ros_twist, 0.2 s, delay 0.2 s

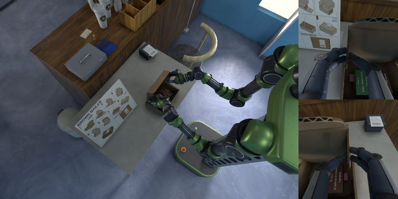R 594 -96 962, 81 0 -59, 0 -100 0, 0, tips 0 -6 141, 12 10 145, -12 9 145. L 594 119 962, 81 -2 -59, -2 -100 0, 0, tips 0 5 142, 12 -10 145, -12 -10 145. Base. Camera 357 579 2170, 19 -34 -92, -83 -56 4

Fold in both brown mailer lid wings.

right_twist: {linear: {x: -0.091, y: 0.001, z: -0.061}, angular: {x: 0.00, y: -0.63, z: 0.03}}
right_gripper: {position: 0.000}
right_thumb: {thumb_x: 0.000, thumb_y: 0.000, thumb_z: 0.000}
right_index: {index_x: 0.000, index_y: 0.000, index_z: 0.000}
right_middle: {middle_x: 0.000, middle_y: 0.000, middle_z: 0.000}
left_twist: {linear: {x: -0.093, y: -0.002, z: -0.064}, angular: {x: -0.01, y: -0.64, z: 0.00}}
left_gripper: {position: 0.000}
left_thumb: {thumb_x: 0.000, thumb_y: 0.000, thumb_z: 0.000}
left_index: {index_x: 0.000, index_y: 0.000, index_z: 0.000}
left_middle: {middle_x: 0.000, middle_y: 0.000, middle_z: 0.000}
cmd_vel: {linear: {x: 0.000, y: 0.000}, angular: {z: 0.00}}
